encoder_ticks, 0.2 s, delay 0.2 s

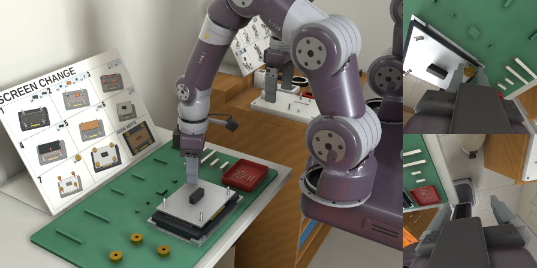R joints 0 -6 30 115 0 41 0, 346 -187 176, 0 0 -100, 0 -100 0, 94. L joints -7 20 29 105 -1 26 35, 405 146 64, 0 1 -100, 44 -90 -1, 31. Torso joints 688. Base. Camera -127 947 682, 47 -75 -47, -84 -54 1
2044,1981,2388,3353,2047,2519,2052,94,1964,2278,2382,3240,2038,2341,2441,31,688,0,0,2048

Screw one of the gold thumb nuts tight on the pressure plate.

2044,1981,2388,3353,2047,2519,2052,94,1964,2278,2386,3236,2045,2341,3046,31,688,0,0,2048
